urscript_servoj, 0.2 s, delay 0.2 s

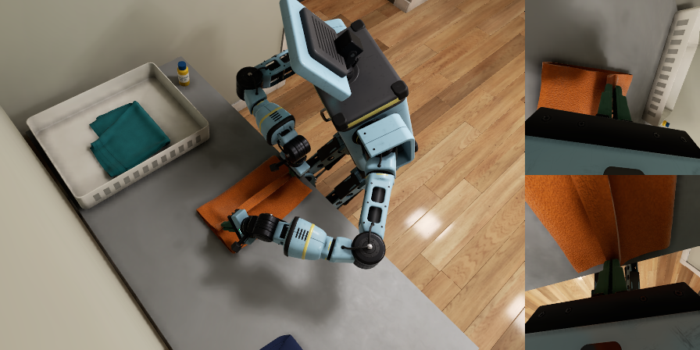R joints 115 -11 -95 98 95 -92 88, 289 112 72, -12 -14 -98, 37 -92 9, 2. L joints 95 62 -76 102 -93 41 -118, 593 256 75, 48 -52 -71, 26 -69 68, 4. Torso joints 388. Base. Camera 735 841 1367, -22 -49 -84, -95 31 6
servoj([2.0113, -0.1972, -1.6586, 1.7094, 1.6655, -1.5972, 1.5324]) # right
rq_move(249) # right
servoj([1.6551, 1.0843, -1.3315, 1.7772, -1.6279, 0.7106, -2.0682]) # left
rq_move(246) # left
set_torso([0.388])
set_base([0.000, 0.000, 0.0000])

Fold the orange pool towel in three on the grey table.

servoj([1.9507, -0.2513, -1.7149, 1.6332, 1.6214, -1.5644, 1.5144]) # right
rq_move(252) # right
servoj([1.5465, 1.1063, -1.3009, 1.7050, -1.4342, 0.6252, -2.2990]) # left
rq_move(250) # left
set_base([0.000, 0.000, 0.0003])
